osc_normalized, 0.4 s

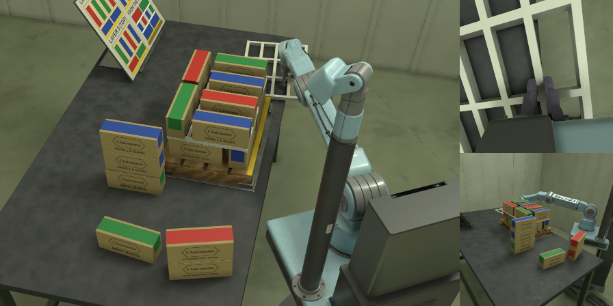R 855 -137 747, 43 -21 -88, -43 -91 1, 12. Base. Camera -735 663 2072, 66 -24 -71, -31 -95 3

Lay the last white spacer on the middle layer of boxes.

[-0.004, 0.001, 0.524, 0.000, 0.000, 0.000, 1.00, 0.000, 0.000, 0.000]
